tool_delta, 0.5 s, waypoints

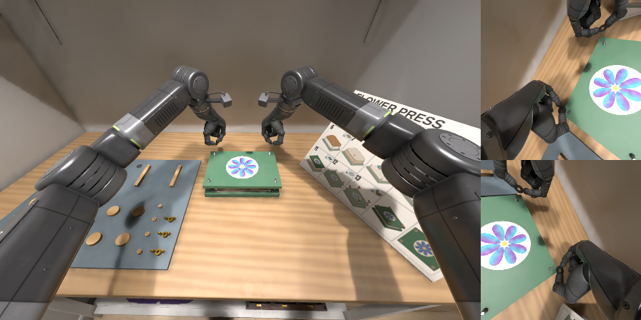R 115 336 470, 14 96 -26, -48 29 83, 5, tips 17 32 107, 18 59 108, 6 45 65, -10 42 58, -22 41 52. L -95 336 470, -15 96 -25, -47 -30 -83, 6, tips 17 -31 107, 18 -60 108, 6 -45 64, -11 -42 58, -22 -41 52. Base. Head 0 30. Camera 433, 0 66 76, 100 1 0

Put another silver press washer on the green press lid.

R504500498500499500495t500502498i501495498m500500500r500500500l501499500 L498503501501500500496t500498499i501504498m500500500r500500500l500500500 B498501501
